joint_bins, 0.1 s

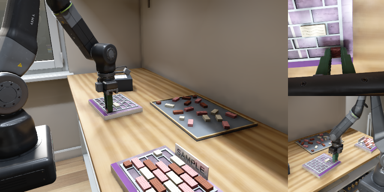R joints -27 32 112 0 36 23, 404 105 40, 0 0 -100, 8 -100 0, 17. Torso joints 394. Base. Camera 191 -702 370, 40 86 -32, 90 -43 -2

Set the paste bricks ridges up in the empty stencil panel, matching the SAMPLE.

128 128 128 128 128 128 66 128 128 128 128
